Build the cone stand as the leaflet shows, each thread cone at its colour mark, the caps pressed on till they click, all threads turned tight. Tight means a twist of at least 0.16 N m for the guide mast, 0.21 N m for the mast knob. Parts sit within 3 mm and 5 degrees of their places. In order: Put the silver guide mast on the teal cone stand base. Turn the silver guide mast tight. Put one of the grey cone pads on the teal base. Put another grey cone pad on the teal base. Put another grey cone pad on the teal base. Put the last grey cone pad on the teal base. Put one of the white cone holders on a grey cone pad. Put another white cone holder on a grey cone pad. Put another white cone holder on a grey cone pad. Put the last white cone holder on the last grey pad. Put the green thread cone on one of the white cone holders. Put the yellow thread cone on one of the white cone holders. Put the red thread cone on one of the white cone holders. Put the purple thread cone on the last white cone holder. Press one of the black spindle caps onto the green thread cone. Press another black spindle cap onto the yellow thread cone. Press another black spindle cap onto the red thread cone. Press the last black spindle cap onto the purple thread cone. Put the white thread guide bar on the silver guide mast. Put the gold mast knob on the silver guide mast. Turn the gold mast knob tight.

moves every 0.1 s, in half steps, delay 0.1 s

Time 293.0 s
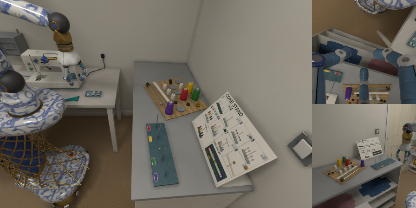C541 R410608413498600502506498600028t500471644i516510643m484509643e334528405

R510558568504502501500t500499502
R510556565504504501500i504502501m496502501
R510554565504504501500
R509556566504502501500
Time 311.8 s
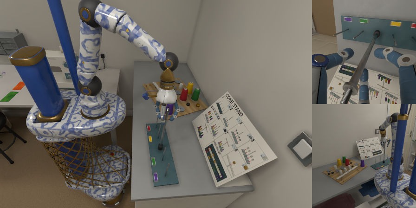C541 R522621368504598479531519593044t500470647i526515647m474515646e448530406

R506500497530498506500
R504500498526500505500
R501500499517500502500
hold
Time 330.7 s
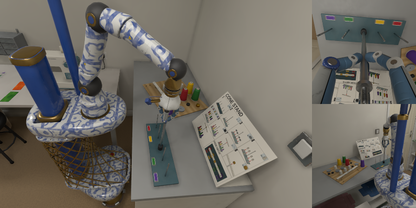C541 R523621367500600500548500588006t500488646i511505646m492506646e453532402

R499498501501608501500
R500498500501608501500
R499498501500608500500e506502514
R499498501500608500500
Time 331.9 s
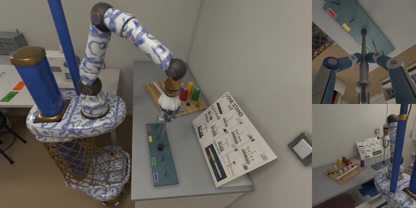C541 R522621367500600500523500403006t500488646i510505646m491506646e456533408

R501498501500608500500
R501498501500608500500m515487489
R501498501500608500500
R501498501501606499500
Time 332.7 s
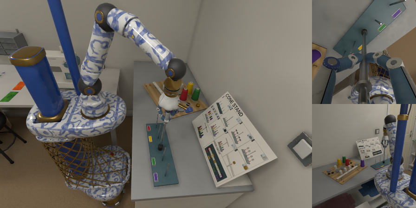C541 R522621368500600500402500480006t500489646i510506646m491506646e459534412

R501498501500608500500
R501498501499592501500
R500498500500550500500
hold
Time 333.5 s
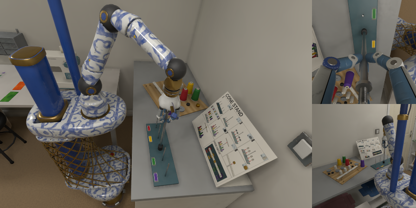C541 R522621368500600500409500541006t500488646i510505646m491505646e461535416

R501498501500488500500t500501499i498499499m502499499
R500498500500452500500t500499500i501500500m499500500
R500498500500414500500t500499500i501501500m499501500
R500498500499396499500t500498500i501501500m498501500
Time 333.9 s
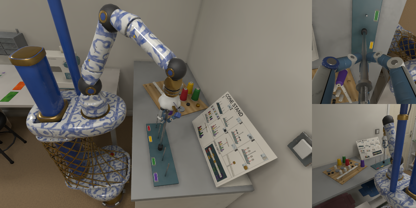C541 R522621368500600500400500508010t500487646i512507647m489506647e460534414

R500498500499394499500t500498499i502501499
R500500500500394500500t500496500i504502499m495503500
R500500500500394500500t500496501
R500500500501392499500t500497501
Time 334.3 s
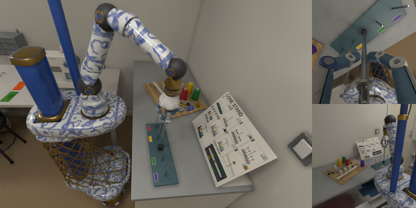C541 R523621368500600500425500434018t500483646i515509646m485509646e458533411

R500498500501392499500i501501501
R499500499500394500500t500499500
R500500500500392500500
R500500500500392500500
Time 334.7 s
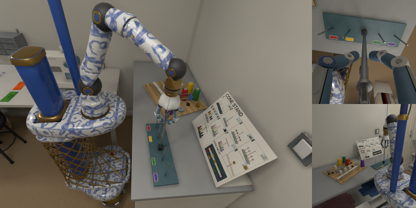C541 R522621368500600500495500400022t500481647i516510647m484509647e456533408

R500498500499392499500
R500498500500392500500
R500500500500392500500
R500500500500392500500
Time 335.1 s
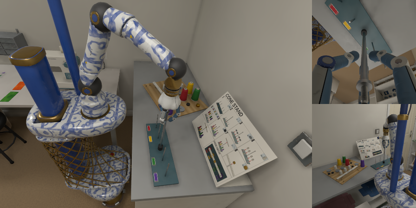C541 R522621368500600500569500427022t500481646i516510647m484509647e455533406

R500500500501394499500
R500500500500394500500
R500500500500392500500
R500498500500392500500
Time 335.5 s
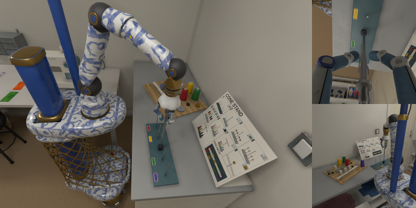C541 R522621368500600500600500499022t500481646i516510647m484509647e454533404

R500498500499394499500
R500500500499394499500
R500500500500392500500
R500500500500392500500
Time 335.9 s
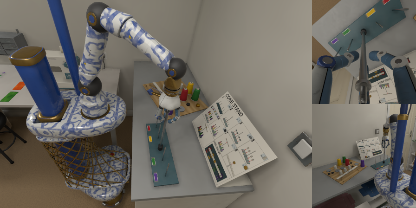C541 R522620368500600500571500570022t500481646i516510647m484509647e454532403

R500500500500392500500
R500500500500392500500
R500500500500392500500
R500498500499392499500
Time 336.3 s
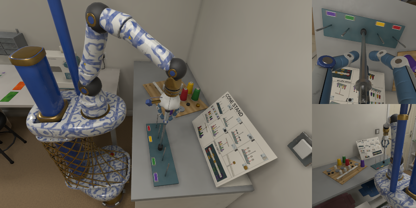C541 R523621368500600500498500600022t500481646i516510647m484509647e453532402

R500498500500392497500
R500500500501394499500
R500500500500400500500
R500500500499436499500
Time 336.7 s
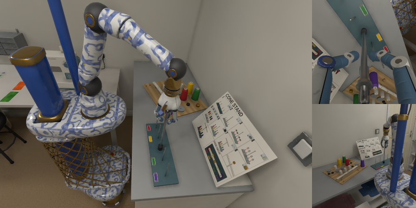C541 R523621368500600500428500570022t500481646i516510647m484509647e453532400

hold
hold
hold
Rt500505500i495497500m504497500
hold
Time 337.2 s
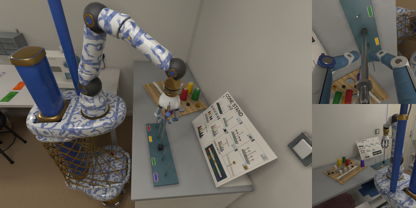C541 R523621368501600500422501562020t500482647i515509647m484509647e452532400

Rt500505500i495497500m505497500
Rt500501500i498498499m502499499
Rt500504498i493496496m506497497
Rt500508496i488493493m511494494
Rt500506497i491495495m507496496
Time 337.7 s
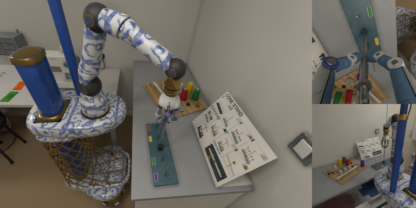C541 R522621368501600500422500563008t500488646i510506646m491505645e452532400

R500498500t500506497i490494494m508496496
R500498500500522500500t500508496i488493493m509495495
R500498500501566501500m510494494
R500498500501596501500i488492493
R500498500500606500500t500510495i485493491m511493493
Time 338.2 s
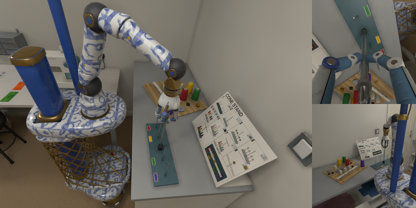C541 R522621368500600500446500584007t500488646i511505646m491506645e453532401

R500498500500608500500t500511494i483492490m512492492
R500498500501608501500t500513493i481491488m514490490
R499498499501608501500
R499498499501608501500
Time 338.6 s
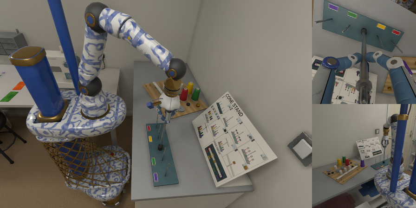C541 R523621368500600500522500598006t500488646i511505646m492506645e453532402

R499498501500608500500i482492488
R499498501499608501500
R499498501501608501500
R499498501501608501500e507500513
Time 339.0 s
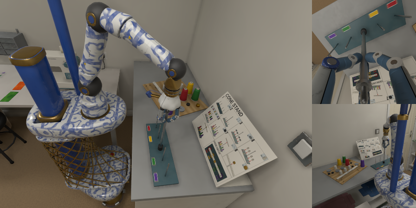C541 R523621367500600499586500552006t500488645i510505646m491506645e454532403

R499496501501606501500
R500498503500606500500
R499498501500608500500
R500496503500608500500
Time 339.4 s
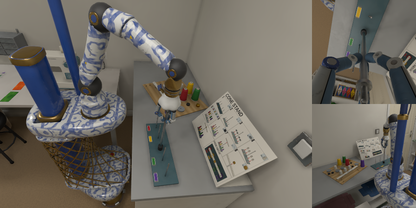C541 R522621367500600500597500474006t500488645i510505646m491506645e455532405

R500496503500608500500i482492489m513489490
R500496503500608500500
R500498503500608500500
R501498501501608499500
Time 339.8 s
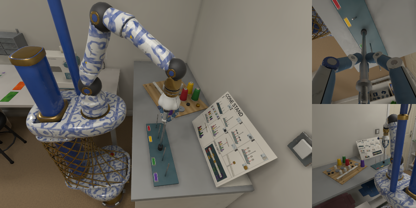C541 R522621367500600500549500413006t500488645i510506646m491506645e456533407

R501496501501608499500
R501496501501608501500
R501496501501608501500
R501496501500608500500
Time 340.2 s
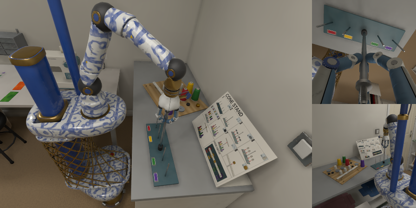C541 R522621367500600500471500404006t500489645i510506646m491506645e457533409

R501496501500608500500
R501496501500608500500
R501496501500606500500
R501496501500606500500e510506521
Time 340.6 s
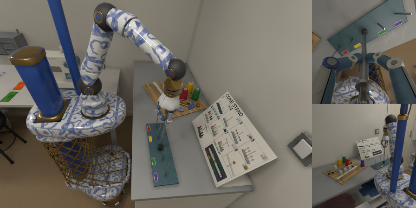C541 R522621368500600500411500455006t500489645i510506646m491506645e458533411

R501498501499608501500
R501496501499608501500
R501496499500584500500
R501496499500540500500
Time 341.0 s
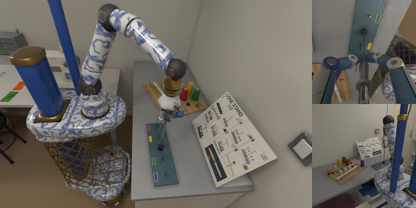C541 R522621368500600500405500530006t500489645i510506646m491505645e461535416

R500496500500510500500
hold
hold
R500496500500500500500t500507496i487494493m508491494
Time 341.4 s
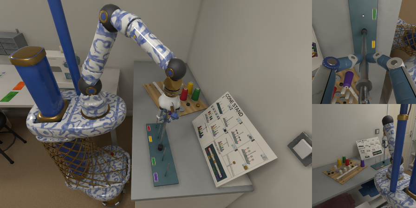C541 R522621368500600500408500540007t500488645i510506646m491505645e461535416

Rt500506497i490495495m506493496
R501496499500498500500t500502499i497498498m502498498
R501498499500490500500t500500499i500501500m500501500
R500498500500454500500t500499500i501501500m500501500
R500498500500418500500t500498500i501500500m499500500
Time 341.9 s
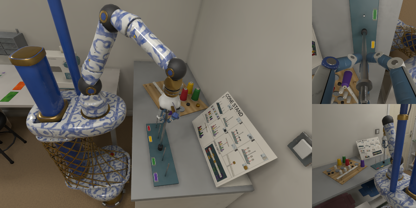C541 R523621368500600500403500526010t500487645i511508647m489507646e460535415

R500498500500400500500t500498500i502500499m498501499
R500500500500396500500t500497500i503501499m497501499
R500500500501396499500
R500500500501396499500t500498500i502501500
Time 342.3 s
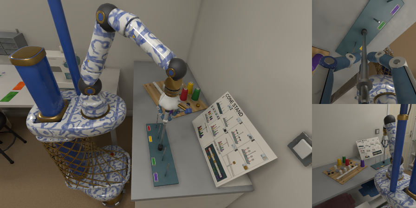C541 R523621368500600500412500453016t500484646i514508646m487507645e458534411

R500500500499396499500t500498500i502501500m498501501
R500498500499396499500t500498501i502501501m498502502
R499498501500396500500
R500500500500398500500
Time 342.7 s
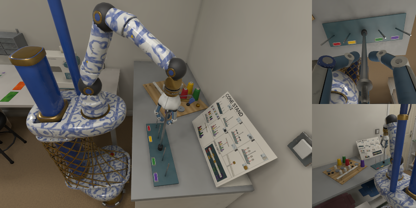C541 R523620368500600500471500404021t500482646i516509646m485509646e457533409

R500500500500398500500m499500500
R499500499500396500500m499500500
R500498500500396500500
R500498500500398500500
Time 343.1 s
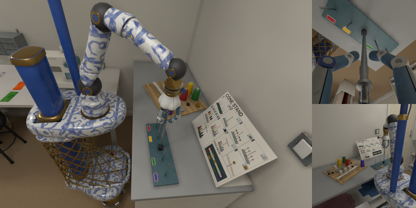C541 R522621368500600500546500411022t500481647i516510647m484509647e456533407

R500500500500398500500
R500500500501398499500
R500500500501396499500
R500500500500396500500
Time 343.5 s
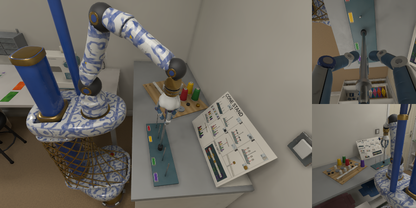C541 R523621368500600500595500468022t500481647i516510647m484509647e455533405

R500500500499396499500
R500500500499396499500
R500498500500396500500
R500498500500396500500
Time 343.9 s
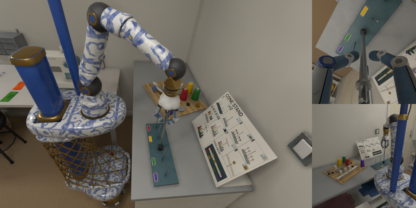C541 R522620368500600500590500544022t500481647i516510647m484509647e454532404

R500500500500398500500
R499500499499404499500
R500500500499438499500
R500500500500478500500
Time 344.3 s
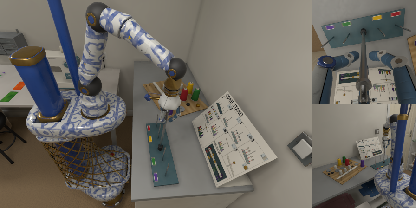C541 R522621368500600500546500589022t500481647i516510647m484509647e453532402

hold
hold
Rt500503500i497498500m503499500
Rt500505500i496497500m504498500
Rt500505500i495497500m504497500
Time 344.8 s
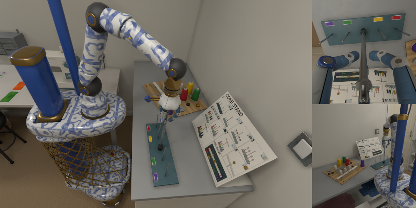C541 R522621368500600500545500590019t500483647i515509647m485509647e453532402

Rt500505500i495497500m505497500
Rt500503499i496498498m504498498
Rt500509495i489494493m511494493
R500498500500506500500t500514492i483490488m517490488
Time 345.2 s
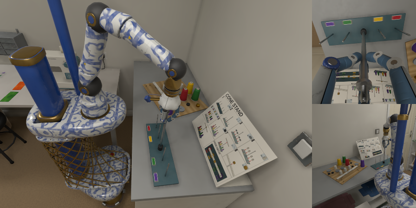C541 R522621367500600500545500589009t500487647i511506646m489506646e453532402

R500498500500542500500t500516491i481489487m518489487
R500498500500580500500t500518490i478487484m521487485
R501496501500598500500t500518489i477488483m521487484
R500496500500602500500m521486484
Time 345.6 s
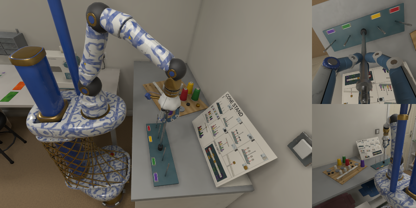C541 R522621367500600500576500565006t500489646i510504645m491506645e454532403

R499496501501602501500i476489483
R499496501501602501500t500518489
R500496500500602500500
R501496501500598500500
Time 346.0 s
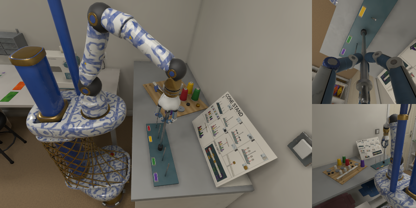C541 R522621367500600500600500495006t500489646i510504645m492506645e454533404

R501496501500586500500
R501496501500574500500m520485484
R500496503500568500500
R500496500500564500500
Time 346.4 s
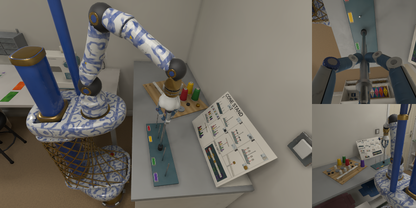C541 R522621367500600500578500438006t500489646i510504645m491506645e455533405

R500496500500564500500
R501496501500564500500
R501496501500564500500i476490483m519484485e505500513
R501496501500566500500
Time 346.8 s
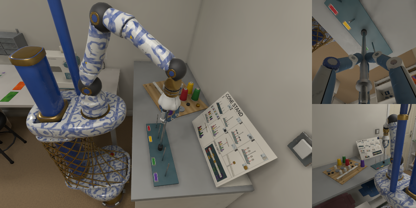C541 R522621367500600500541500409006t500489646i510504645m491506645e456533407

R500496503500564500500
R500496500500564500500
R500496500500564500500
R501496501500566500500
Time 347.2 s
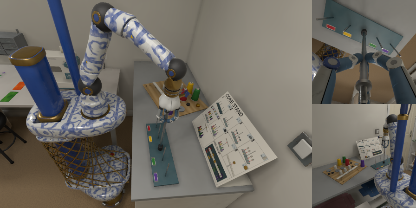C541 R522621367500600500494500400006t500489645i510505645m491506645e457533408

R501496501500566500500
R501496501500564500500
R500496500500564500500
R501496501500566500500
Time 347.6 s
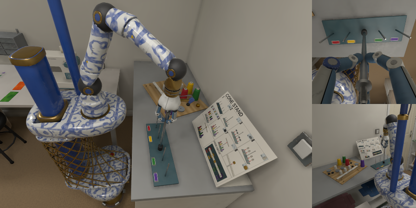C541 R522621367500600500448500415006t500489645i510505645m491506645e457533410

R501496501500566500500i475491483m519482484
R501496501500562500500
R500496500500548500500m517480484
R500496500500530500500
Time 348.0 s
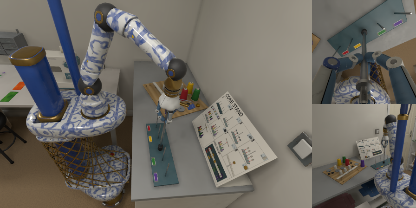C541 R522621368500600500415500447006t500490645i511503645m493508645e458534411

R500496500500522500500t501518489i473494483m515478484
R500500500500498500500
Rt501518489i473496483m515477483
hold
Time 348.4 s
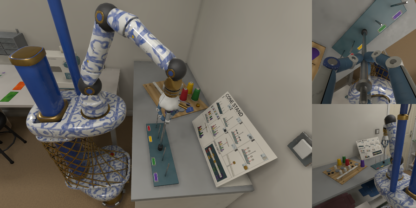C541 R522621367500600500412500453006t500489645i510502645m493509645e458534411

hold
Rt501518489i473497483m515476483
Rt501515491i476497486m517482485
Rt500507496i490498495m507492495
R499498501500496500500t500499500i501500500m499500500
R500498500500472500500t500499500m499500500
R500500500500442500500t500498500i501501500m498500500
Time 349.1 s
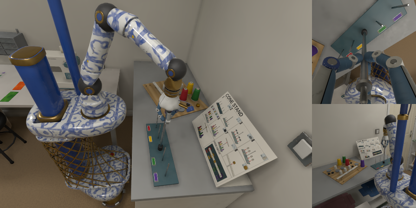C541 R522621368500600500414500449009t500488645i512503646m492510645e458533411

R500500500500428500500t500498500m498500500
R500500500500426500500t500496500i503503500m496501500
R500500500500450500500t500495500i505505500m494501500
R500498500500480500500t500496501i504505501m494500501
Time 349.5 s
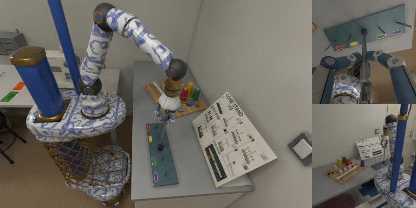C541 R522621367500600500449500414015t500484645i514505646m489510645e457533409

Rt500497501
Ri501502501
Rt500501500i499500500m500499500
R499500499t500505500i495498500m503497500
hold
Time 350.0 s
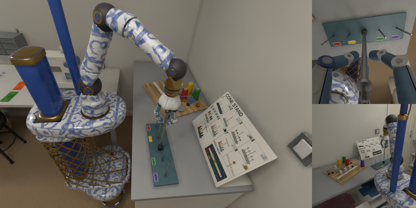C541 R522621368500600500452500412021t500482646i517509647m484510646e457533409

R497500500t500504500i495498500m504498500
Rt500504500i495498500m504498500
R499500499500510500500t500504500i495498500m504498500
R499500499500522500500t500499500i500500499m504498500
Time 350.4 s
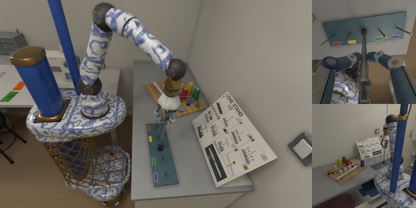C541 R522621367500600500452500413011t500487647i512507647m488507646e457533409

R500500500500530500500t500499500i500500499m504498500
R500500500500532500500t500505498i493496497m504497498
R500500500500530500500t500519491i477487486m518489487
R500500500500530500500t500526484i469482475m528483475
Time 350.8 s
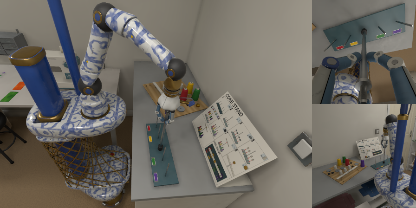C541 R522621367500600500434500425008t500487647i511506647m491506647e457533410

R500500500500524500500i470483476
R500498500500518500500m526484478
R500498500500514500500t500523485m525483478
R499498499500514500500
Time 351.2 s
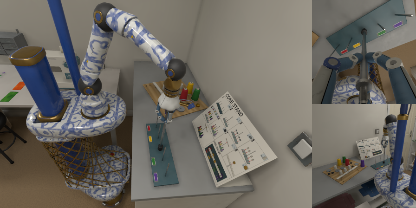C541 R522621368500600500422500437005t500489646i510505646m493506645e457533410

R499498499500514500500
R501498499500512500500
R501498499500512500500i469485476
R500498500500512500500t500525484i467484473m526481476
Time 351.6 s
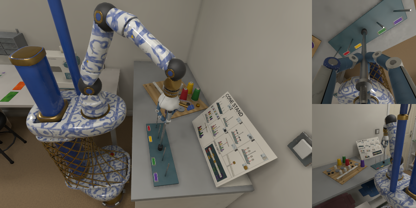C541 R522621368500600500417500445005t500489646i511504646m493507645e458533411

R499498499500514500500t500527481i464483468m528479472
R500498497500514500500t500530479i461481464m531477468
R500498497500512500500t500531477i460481461m531476466
R500498497500512500500
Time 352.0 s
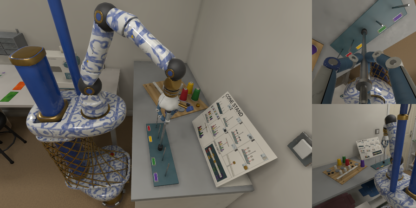C541 R522621368500600500412500453005t500489646i511504646m494507645e458533411

R500498497500514500500i459482461
R500498497500514500500
R500498497500510500500m530474467
R500498497500508500500
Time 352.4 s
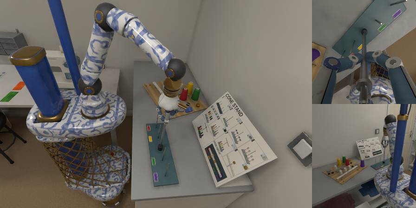C541 R522621368500600500408500461005t500489646i511503646m495508645e458533411

R500498497500506500500
R500498497500504500500i458484461m529474467
R500498497500504500500
R500498497500506500500m528473467
